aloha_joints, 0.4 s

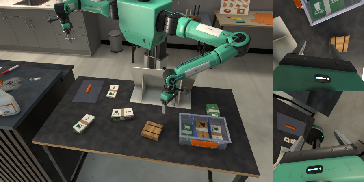R joints 92 83 -81 125 -84 99 -115, 424 -419 323, 0 -1 -100, -39 -92 1, 110. L joints 98 87 -124 125 69 -70 -48, 392 456 115, 4 8 -100, 100 -2 4, 86. Torso joints 788. Base. Camera 1097 824 893, -58 -51 -64, -64 77 -2
[1.713, 1.519, -2.165, 2.187, 1.203, -1.224, -0.833, 0.78, 1.612, 1.457, -1.422, 2.176, -1.468, 1.730, -2.013, 1.00, 0.788, 0.000, 0.000, 0.000]

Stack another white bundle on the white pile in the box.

[1.610, 1.239, -2.077, 2.135, 1.323, -1.083, -0.217, 0.78, 1.612, 1.459, -1.421, 2.178, -1.467, 1.730, -2.013, 1.00, 0.788, 0.000, 0.000, 0.000]
